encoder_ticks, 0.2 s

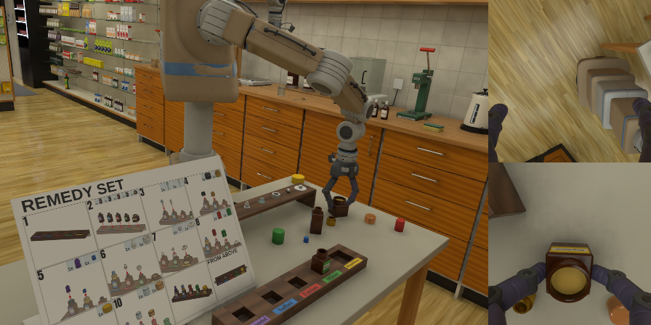R joints 70 29 -105 66 -59 -6 123, 412 -299 37, 0 0 -100, 100 9 0, 40, tips 0 -29 145, 0 27 146. L joints -26 146 35 115 -60 41 -113, 345 324 417, 0 0 -100, 0 -100 0, 126, tips 0 75 146, 0 -74 147. Torso joints 684. Base. Camera -167 -1325 547, 24 91 -33, 97 -23 6
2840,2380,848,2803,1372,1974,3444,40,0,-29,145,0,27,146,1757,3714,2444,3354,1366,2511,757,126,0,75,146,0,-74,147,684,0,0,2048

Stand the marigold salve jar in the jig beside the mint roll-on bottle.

2846,2387,852,2817,1364,1972,3449,25,0,-9,140,0,-2,136,1758,3713,2444,3355,1366,2511,757,126,0,75,146,0,-74,147,684,0,0,2048
